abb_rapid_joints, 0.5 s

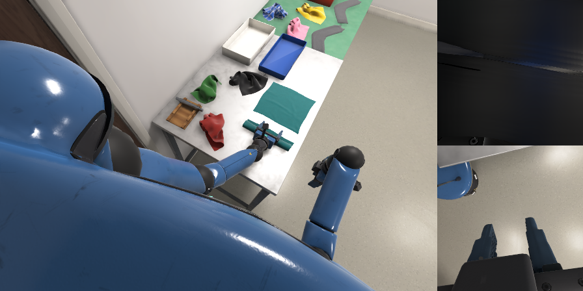R joints -4 6 101 0 -108 -83, 468 -191 101, 0 0 -100, 100 -6 0, 40. L joints -22 15 50 -100 -17 -73, 654 55 23, 93 -6 -37, 7 100 0, 88. Torso joints 806. Base. Head 30 64. Camera 83 31 861, 38 22 -90, 50 -87 0
T_ROB_R: MoveAbsJ [-3.5,6.2,101.4,0.2,-107.6,-82.9], vmax, fine, tool0;
T_ROB_R: g_MoveTo 39.9;
T_ROB_L: MoveAbsJ [-21.7,14.5,49.6,-99.6,-16.7,-72.8], vmax, fine, tool0;
T_ROB_L: g_MoveTo 87.8;
Set_torso [806.0];
Set_base [0.0,0.0,0.0];
Set_head [30.0,63.8];

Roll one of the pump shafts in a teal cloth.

T_ROB_R: MoveAbsJ [-3.5,6.3,101.3,0.2,-107.7,-83.0], vmax, fine, tool0;
T_ROB_L: MoveAbsJ [-21.1,18.6,42.2,-110.5,-17.0,-61.8], vmax, fine, tool0;
